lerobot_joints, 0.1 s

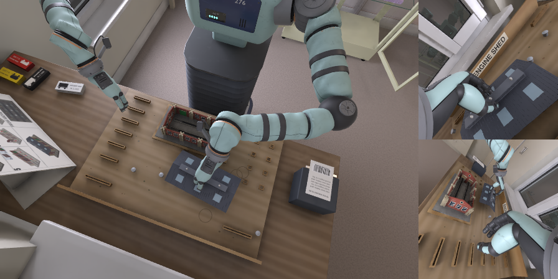R joints 57 84 -43 119 115 -62 2, 469 -226 158, 0 0 -100, 50 87 0, 21, tips 12 23 104, 18 56 106, 4 56 105. L joints 76 46 -65 99 67 -84 88, 589 87 84, 0 -1 -100, -99 15 -1, 13, tips 13 -25 104, 17 -51 105, 4 -51 105. Torso joints 185. Base. Camera 747 132 758, -39 -9 -92, -33 94 4
{"right_j1.pos": 57.2, "right_j2.pos": 83.9, "right_j3.pos": -43.3, "right_j4.pos": 118.7, "right_j5.pos": 115.1, "right_j6.pos": -62.4, "right_j7.pos": 2.3, "right_grip.pos": 26, "right_thumb_x.pos": 12.3, "right_thumb_y.pos": 22.5, "right_thumb_z.pos": 104.4, "right_index_x.pos": 17.7, "right_index_y.pos": 56.5, "right_index_z.pos": 105.6, "right_middle_x.pos": 3.6, "right_middle_y.pos": 56.5, "right_middle_z.pos": 105.2, "left_j1.pos": 75.5, "left_j2.pos": 45.8, "left_j3.pos": -64.7, "left_j4.pos": 99.1, "left_j5.pos": 67.2, "left_j6.pos": -83.6, "left_j7.pos": 88.4, "left_grip.pos": 16, "left_thumb_x.pos": 12.8, "left_thumb_y.pos": -25.4, "left_thumb_z.pos": 104.2, "left_index_x.pos": 17.3, "left_index_y.pos": -50.8, "left_index_z.pos": 104.9, "left_middle_x.pos": 3.5, "left_middle_y.pos": -51.4, "left_middle_z.pos": 104.7, "t1.pos": 185.1, "forward.pos": 0.0, "left.pos": 0.0, "turn_left.pos": 0.0}

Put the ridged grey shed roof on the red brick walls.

{"right_j1.pos": 57.3, "right_j2.pos": 84.0, "right_j3.pos": -43.2, "right_j4.pos": 118.8, "right_j5.pos": 115.2, "right_j6.pos": -62.4, "right_j7.pos": 2.4, "right_grip.pos": 27, "right_thumb_x.pos": 12.3, "right_thumb_y.pos": 21.8, "right_thumb_z.pos": 104.4, "right_index_x.pos": 17.7, "right_index_y.pos": 56.2, "right_index_z.pos": 105.6, "right_middle_x.pos": 3.6, "right_middle_y.pos": 56.2, "right_middle_z.pos": 105.2, "left_j1.pos": 80.3, "left_j2.pos": 47.9, "left_j3.pos": -64.6, "left_j4.pos": 104.9, "left_j5.pos": 73.8, "left_j6.pos": -90.7, "left_j7.pos": 96.4, "left_grip.pos": 1, "left_thumb_x.pos": 14.8, "left_thumb_y.pos": -41.8, "left_thumb_z.pos": 98.8, "left_index_x.pos": 16.9, "left_index_y.pos": -41.0, "left_index_z.pos": 101.4, "left_middle_x.pos": 3.7, "left_middle_y.pos": -46.6, "left_middle_z.pos": 102.8, "t1.pos": 184.5, "forward.pos": 0.1, "left.pos": 0.0, "turn_left.pos": 0.0}
